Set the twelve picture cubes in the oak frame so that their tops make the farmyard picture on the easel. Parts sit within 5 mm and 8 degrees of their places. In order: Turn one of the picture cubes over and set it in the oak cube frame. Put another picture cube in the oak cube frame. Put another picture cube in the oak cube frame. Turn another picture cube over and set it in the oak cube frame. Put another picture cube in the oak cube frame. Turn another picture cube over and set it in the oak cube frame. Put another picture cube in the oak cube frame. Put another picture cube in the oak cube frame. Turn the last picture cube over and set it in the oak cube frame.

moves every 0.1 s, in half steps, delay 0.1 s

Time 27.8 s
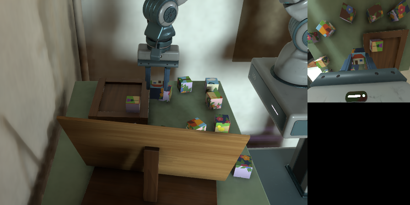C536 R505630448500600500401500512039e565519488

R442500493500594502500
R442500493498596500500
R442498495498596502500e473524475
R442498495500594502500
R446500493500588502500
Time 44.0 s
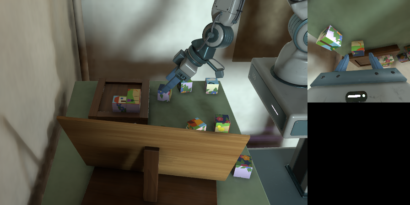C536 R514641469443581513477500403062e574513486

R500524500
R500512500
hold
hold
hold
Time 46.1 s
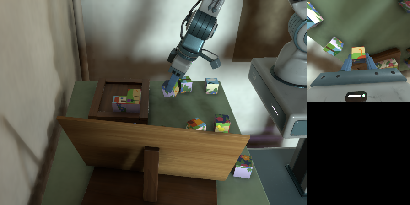C536 R518640466474596512461500408039e576511486

R526504483472528450500
R530504482464530445500
R533502480458532445500
R533502478454534444500e457574608
R533502478452534448500e464584610
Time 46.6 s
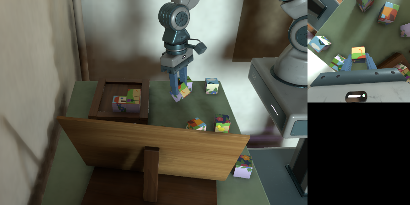C536 R526640461519597485438499421039e566522508

R535504480450534452500
R532506482453530458500
R524512485460526467500
R517522490470518478500
R511530495483510488500
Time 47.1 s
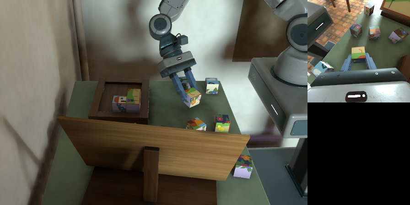C536 R533641456543567439418500443039e560545534

R504530498493504495500
R502520498
R502510500
hold
hold
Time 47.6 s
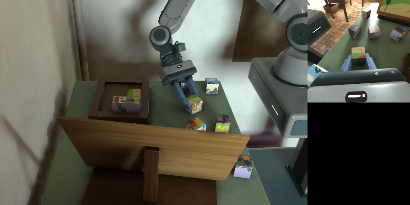C536 R535646455543558431415500447039e558553540

R500500500500500500500
hold
hold
hold
R500500500500500500523
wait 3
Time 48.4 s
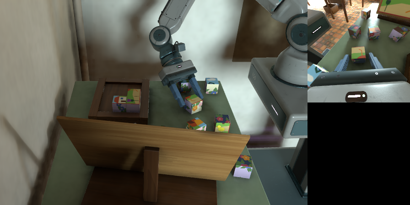C536 R534646455543558431415500447062e558554540

R500498500502502500500
R502490500506506503500
R502474498509516505500
R500452498519534508500
R500446500529552512500
R502464498539566511500
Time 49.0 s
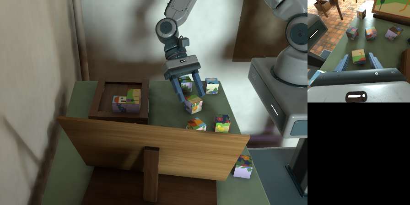C536 R534641455531566431409501459062e565543538

R500484500541572507500
R500494498540568503500
R500498500536560498500
R498500500529550495500
R498498500523540495500
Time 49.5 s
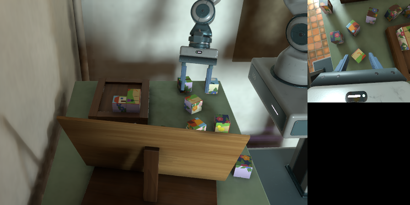C536 R535636455491589455402500520062e583513512

R500498500519534492500
R500498498517532492500
R500498498517532492500
R500498500517532490500
R500502500516532488500
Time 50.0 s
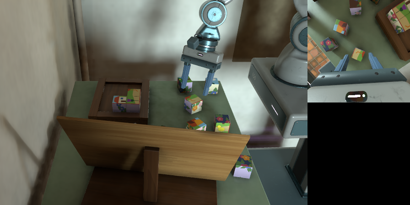C536 R535636455486596477415500552062e588506488

R498508500516534488500
R500514498516536486500
R500522498514536484500
R500538500512534483500
R500544500510526487500
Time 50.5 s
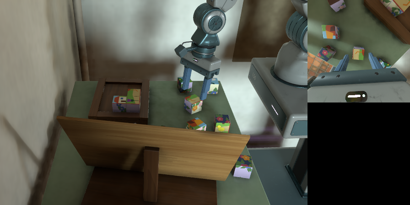C536 R535639454494600495436500577062e585507475

R500534500507514493500
R502518500502506498500
hold
R500500500
hold
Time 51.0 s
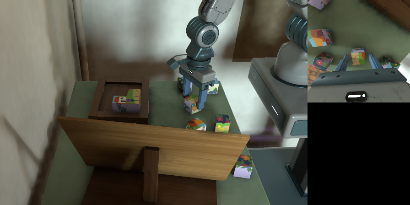C536 R535646455500600500447500585062e578511470

hold
R500500500500500500460
R500500500500500500460
R500500500500500500460
R500500500500500500490
R500496500500500500490
